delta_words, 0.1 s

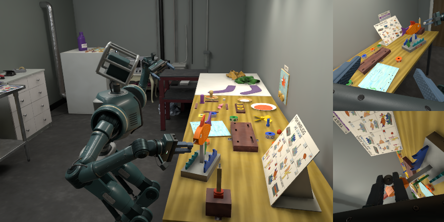R 78 530 1096, 91 18 37, -28 93 22, 19. L -14 368 1851, 58 27 -77, -79 44 -44, 110. Base. Camera 709, -1 32 95, 100 3 0

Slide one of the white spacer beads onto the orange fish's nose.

R right 1 up 1 away 3 tipnear 3 cw 1 tipleft 1 close 19 L right 0 B500500500
